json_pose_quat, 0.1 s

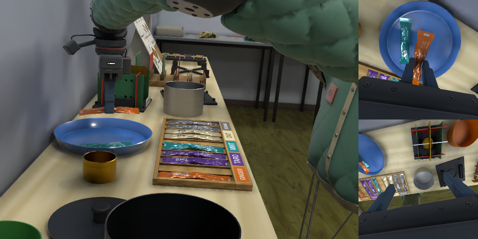R 614 -293 309, 0 0 -100, 0 -100 0, 110. L 684 1 86, 0 0 -100, 17 -99 0, 18. Camera 579 915 328, -6 -96 -28, -100 4 6
{"right": {"position": [0.614, -0.293, 0.309], "rotation": [0.001, -1.000, 0.000, 0.001], "gripper": 0.110}, "left": {"position": [0.684, 0.001, 0.086], "rotation": [0.000, 0.996, 0.084, 0.000], "gripper": 0.018}}

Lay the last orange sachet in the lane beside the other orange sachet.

{"right": {"position": [0.613, -0.293, 0.310]}, "left": {"position": [0.650, 0.030, 0.095], "rotation": [0.000, 0.998, 0.068, 0.002]}}
